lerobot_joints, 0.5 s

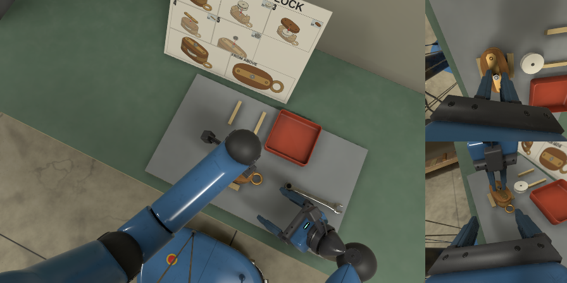R joints 5 -13 100 53 -80 93, 394 -67 119, 21 77 -60, 97 -26 0, 80. L joints -22 7 88 0 -95 -86, 449 63 81, 0 0 -100, 95 -32 0, 22. Torso joints 845. Base. Camera 279 55 950, 23 10 -97, 44 -90 1
{"right_j1.pos": 5.2, "right_j2.pos": -13.3, "right_j3.pos": 100.1, "right_j4.pos": 53.2, "right_j5.pos": -80.1, "right_j6.pos": 93.4, "right_grip.pos": 85, "left_j1.pos": -22.4, "left_j2.pos": 6.7, "left_j3.pos": 88.4, "left_j4.pos": 0.1, "left_j5.pos": -95.1, "left_j6.pos": -86.2, "left_grip.pos": 23, "t1.pos": 845.0, "forward.pos": 0.0, "left.pos": 0.0, "turn_left.pos": 0.0}

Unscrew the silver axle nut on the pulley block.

{"right_j1.pos": 5.2, "right_j2.pos": -13.3, "right_j3.pos": 100.2, "right_j4.pos": 53.2, "right_j5.pos": -80.1, "right_j6.pos": 93.4, "right_grip.pos": 85, "left_j1.pos": -22.6, "left_j2.pos": 6.8, "left_j3.pos": 88.4, "left_j4.pos": 0.1, "left_j5.pos": -95.4, "left_j6.pos": -130.9, "left_grip.pos": 0, "t1.pos": 845.0, "forward.pos": 0.0, "left.pos": 0.1, "turn_left.pos": 0.0}
